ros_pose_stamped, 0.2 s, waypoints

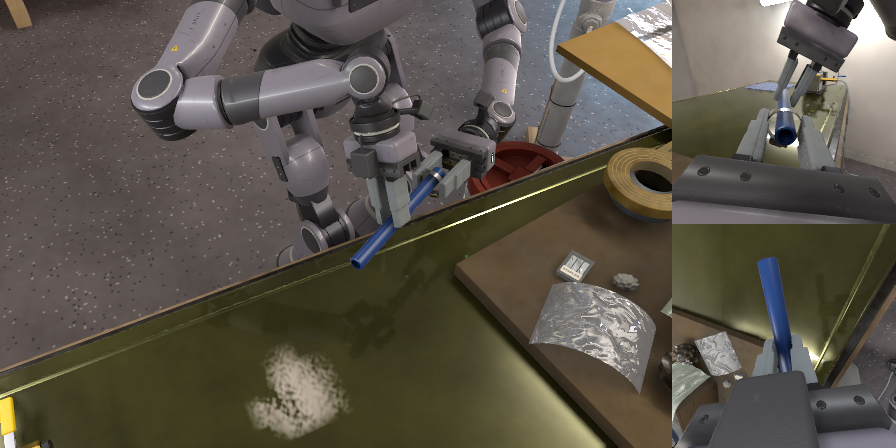R 485 -339 143, 44 -11 -89, -90 -16 -42, 20. L 472 -237 132, 17 -98 7, -97 -18 -18, 37. Camera 853 -781 783, -49 44 -76, 67 74 0
right_pose: {position: {x: 0.4850, y: -0.3388, z: 0.1435}, orientation: {x: -0.732, y: 0.641, z: -0.207, w: 0.103}}
right_gripper: {position: 0.0203}
left_pose: {position: {x: 0.4723, y: -0.2375, z: 0.1320}, orientation: {x: 0.479, y: -0.484, z: 0.602, w: 0.418}}
left_gripper: {position: 0.0370}

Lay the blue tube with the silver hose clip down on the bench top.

right_pose: {position: {x: 0.4850, y: -0.3389, z: 0.1432}, orientation: {x: -0.732, y: 0.641, z: -0.207, w: 0.104}}
right_gripper: {position: 0.0003}
left_pose: {position: {x: 0.4763, y: -0.2599, z: 0.1280}, orientation: {x: 0.479, y: -0.485, z: 0.602, w: 0.416}}
left_gripper: {position: 0.0261}
